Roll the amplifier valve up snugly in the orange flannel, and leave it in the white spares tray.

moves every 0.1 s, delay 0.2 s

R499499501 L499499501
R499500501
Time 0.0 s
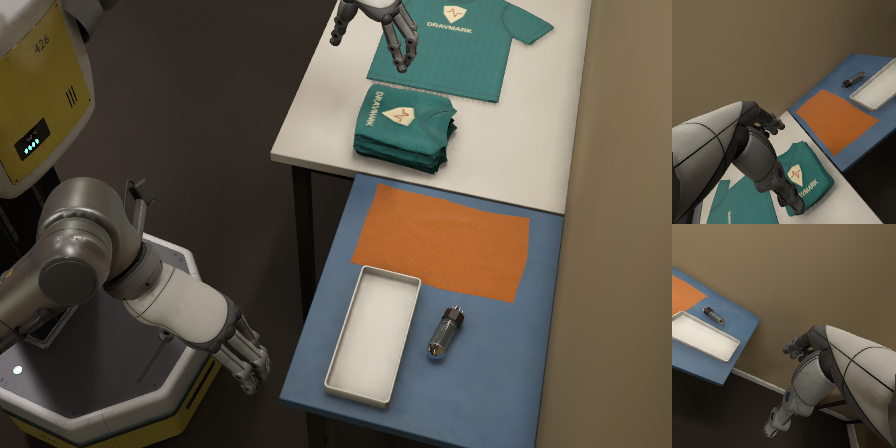C553 R460703361500600500592500460104t509490633i525612635m507613635r489613631e367686331 L509707496500600500409500540103t509510633i525388635m506387635r489387631e474697585

Re501499500 L499500500e500500499
R499500500 L499500500e500498500
Re499495499 Le499496501
Re498493499 Le499496501
Re497490499 Le498494502
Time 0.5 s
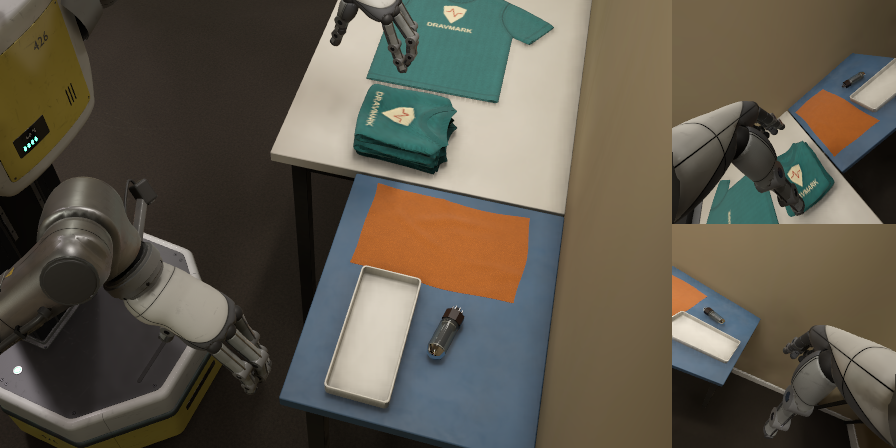C553 R460703361500600500592500460104t509490633i525612635m507613635r489613631e367685331 L509707496500600500409500540103t509510633i525388635m506387635r489387631e474696586

Re497491499 Le497494503
Re497490499 Le497492503
Re497490499 Le497492503
Re498491499 Le497493502
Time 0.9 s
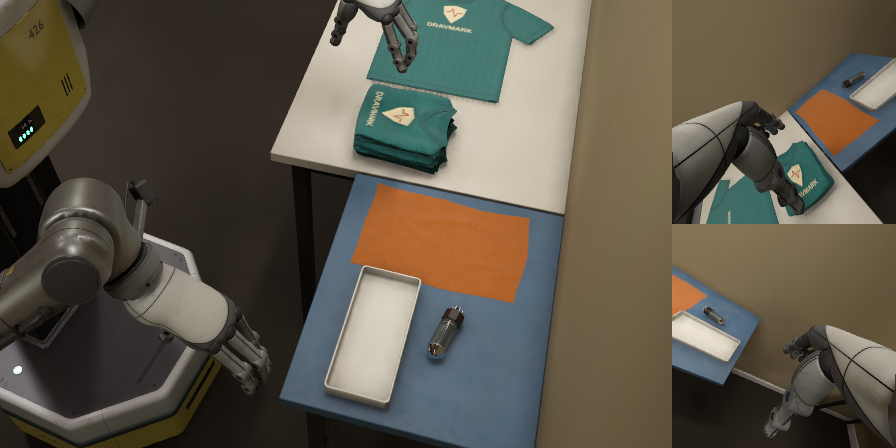C553 R460703361500600500591500460104t509490633i525612635m507613635r489613631e365682331 L509707496500600500409500540103t509510633i525388635m506387635r489387631e473694587

Re498489499 Le497492502
Re498489499 Le497492502
Re498490500 Le497493501
Re499492500 Le498494501
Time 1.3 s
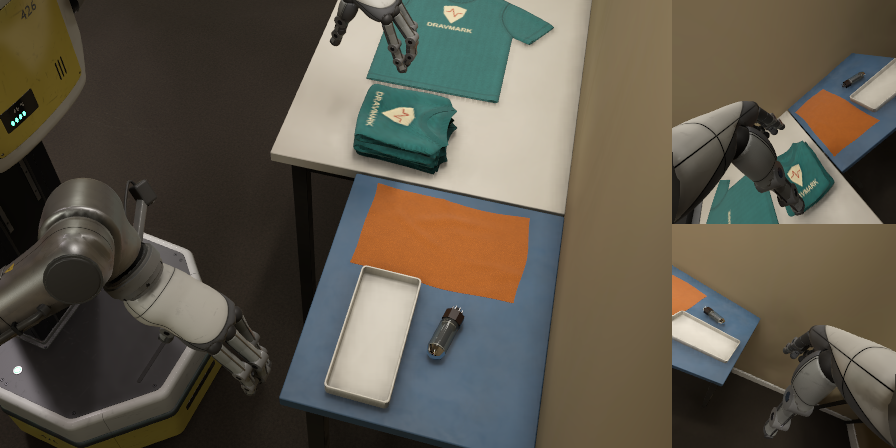C553 R460703361500600500592500460104t509490633i525612635m507613635r489613631e364677330 L509707496500600500409500540103t509510633i525388635m506387635r489387631e471690588

R499498501e500494500 Le498495500
Re501498500 L499499501
hold
hold
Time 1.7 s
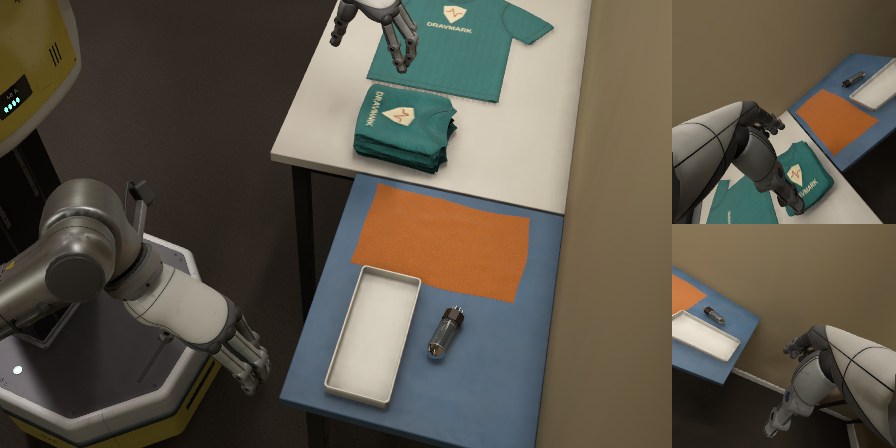C553 R460703361500600500592500460104t509490633i525612635m507613635r489613631e362673330 L509707496500600500409500540103t509510633i525388635m506387635r489387631e470687589

hold
hold
hold
Li499500500m500504500
Li497500500m499525496r499517501
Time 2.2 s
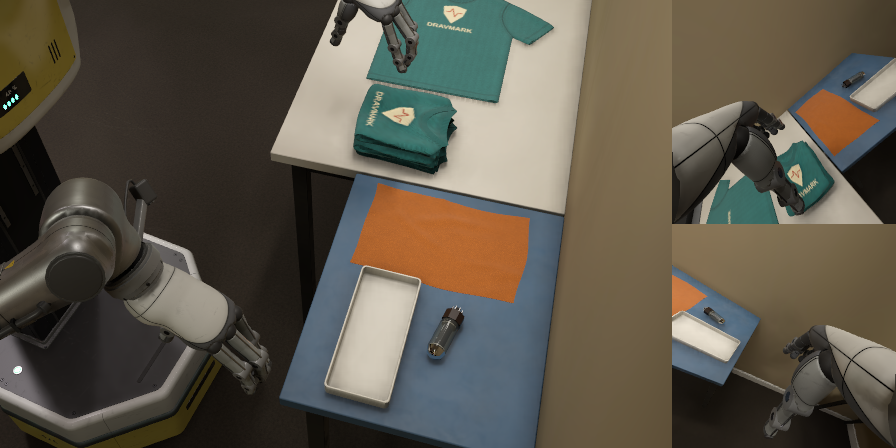C553 R460703361500600500592500460104t509490633i525612635m507613635r489613631e362673330 L509707496500600500409500540103t509510633i525388635m506387635r489387631e470687589

R499499500 Li494500500m499554477r499546491
Li493500500m500555459r500565460
Lm501533455r501547443
Lm501512473r502519454
